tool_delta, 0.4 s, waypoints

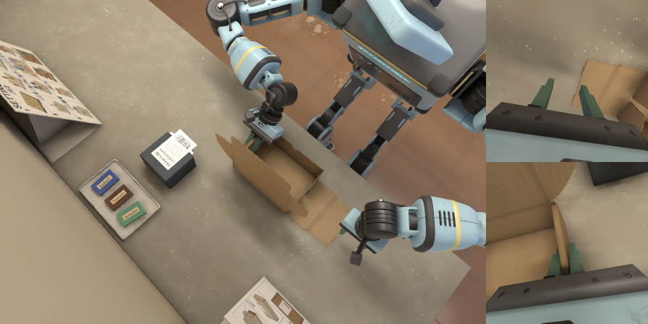R 29 1010 467, -43 78 -47, -72 2 69, 11. L 311 983 191, -1 100 1, -74 -1 67, 49. Base. Camera 1039, 1 92 39, 100 -1 0

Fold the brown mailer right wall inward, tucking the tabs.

R496500506499501500497 L506493502500499506500 B500500500
